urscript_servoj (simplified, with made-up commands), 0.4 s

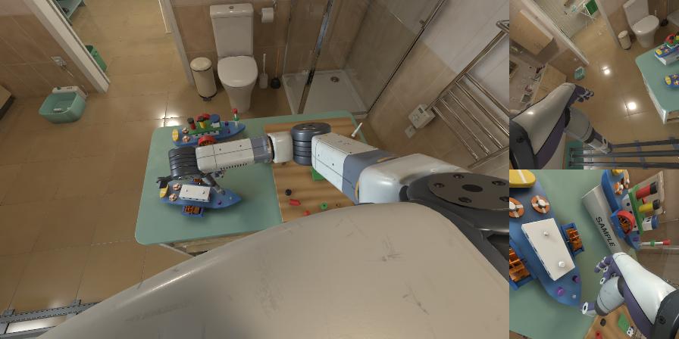R joints 52 12 -83 95 34 -109 77, 434 -35 90, -38 -33 -87, 92 -19 -33, 47, tips 15 4 124, 14 89 125, 6 43 74, -10 40 66, -21 39 60. L joints -49 78 99 113 94 -103 11, 338 506 532, 0 0 -100, -100 0 0, 96, tips 15 12 123, 21 -106 124, 4 -106 125, -13 -107 122, -28 -104 102. Torso joints 873. Base. Head -23 60. Camera 111 -26 707, 46 -19 -87, -39 -92 0
right: servoj([0.9124, 0.2151, -1.4563, 1.6500, 0.5860, -1.9074, 1.3380])
right: rq_move(130)
right: set_thumb([0.015, 0.004, 0.124])
right: set_index([0.014, 0.089, 0.125])
right: set_middle([0.006, 0.043, 0.074])
right: set_ring([-0.010, 0.040, 0.066])
right: set_little([-0.021, 0.039, 0.060])
left: servoj([-0.8466, 1.3637, 1.7322, 1.9659, 1.6492, -1.7960, 0.1954])
left: rq_move(0)
left: set_thumb([0.015, 0.012, 0.123])
left: set_index([0.021, -0.106, 0.124])
left: set_middle([0.004, -0.106, 0.125])
left: set_ring([-0.013, -0.107, 0.122])
left: set_little([-0.028, -0.104, 0.102])
set_torso([0.873])
set_base([0.000, 0.000, 0.0000])
set_head([-0.4013, 1.0485])

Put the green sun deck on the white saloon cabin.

right: servoj([1.0186, 0.3030, -1.5361, 1.5993, 0.8828, -1.8367, 0.9232])
right: rq_move(131)
right: set_middle([0.007, 0.043, 0.075])
right: set_ring([-0.010, 0.041, 0.065])
set_head([-0.3991, 1.0476])
